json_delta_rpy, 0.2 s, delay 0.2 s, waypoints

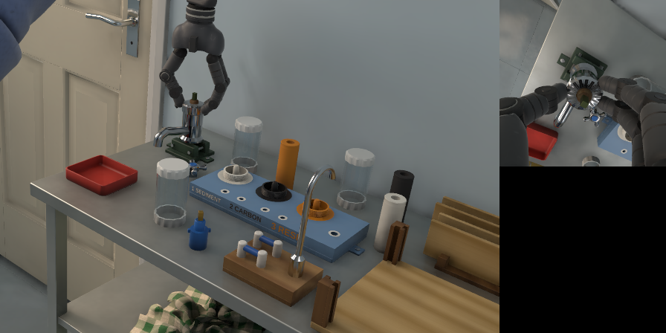R 894 20 939, 0 0 -100, 42 -91 0, 38, tips 0 -31 176, 15 29 177, -15 31 178. Camera -181 -831 1425, 77 49 -42, 58 -81 11

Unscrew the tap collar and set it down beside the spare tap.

{"arm": {"position": {"x": 0.0, "y": 0.5, "z": -0.3}, "rotation": {"roll": 0.1, "pitch": 0.0, "yaw": 13.0}, "grip": 0.16, "thumb": {"thumb_x": 0.0, "thumb_y": 33.1, "thumb_z": -15.2}, "index": {"index_x": 0.0, "index_y": -26.2, "index_z": -9.3}, "middle": {"middle_x": 0.0, "middle_y": -29.0, "middle_z": -10.0}}}
